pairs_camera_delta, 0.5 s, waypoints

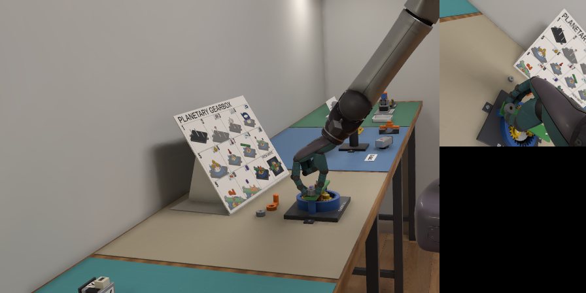R 225 105 1367, 7 98 19, -91 -1 41, 17, tips 15 28 124, 24 60 125, 6 61 125, -10 42 56, -22 41 51. Camera 467, -8 -98 -20

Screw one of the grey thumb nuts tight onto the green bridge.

position x=+1 y=+0 z=+0 rotation rx=+6.1 ry=+74.9 rz=+14.7 grip=-15 thumb thumb_x=+2 thumb_y=+13 thumb_z=-4 index index_x=-1 index_y=-3 index_z=-1 middle middle_x=+0 middle_y=-3 middle_z=-1 ring ring_x=-1 ring_y=+2 ring_z=-1 little little_x=+0 little_y=+1 little_z=-1
